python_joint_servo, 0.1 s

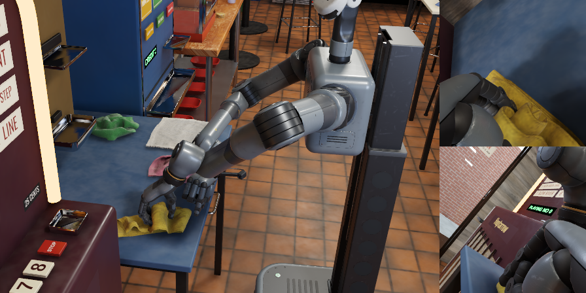R joints 50 23 -71 91 -154 8 -151, 433 257 803, 23 62 -75, 24 71 66, 0, tips 24 43 81, 23 47 124, 6 44 75, -13 40 67. L joints 91 84 -123 123 43 -41 88, 530 275 792, -15 0 -99, -98 -9 15, 36, tips 17 -20 124, 26 -72 125, 6 -73 125, -15 -72 121. Torso joints 573. Base. Camera 279 1497 1705, 6 -87 -48, -100 -9 3
right.servo_j([0.880, 0.401, -1.233, 1.586, -2.687, 0.132, -2.643])
right.gripper.move(0.000)
right.move_thumb(0.024, 0.043, 0.081)
right.move_index(0.023, 0.047, 0.124)
right.move_middle(0.006, 0.044, 0.075)
right.move_ring(-0.013, 0.040, 0.067)
left.servo_j([1.589, 1.462, -2.149, 2.147, 0.750, -0.717, 1.542])
left.gripper.move(0.036)
left.move_thumb(0.017, -0.020, 0.124)
left.move_index(0.026, -0.072, 0.125)
left.move_middle(0.006, -0.073, 0.125)
left.move_ring(-0.015, -0.072, 0.121)
torso.move(0.573)
base.move(0.000, 0.000, 0.000)

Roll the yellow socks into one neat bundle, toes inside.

right.move_thumb(0.024, 0.044, 0.080)
right.move_index(0.024, 0.046, 0.124)
right.move_ring(-0.013, 0.041, 0.067)
left.servo_j([1.589, 1.459, -2.147, 2.144, 0.753, -0.717, 1.541])
left.gripper.move(0.028)
left.move_thumb(0.017, -0.025, 0.124)
left.move_index(0.026, -0.068, 0.125)
left.move_middle(0.006, -0.068, 0.125)
left.move_ring(-0.015, -0.069, 0.121)
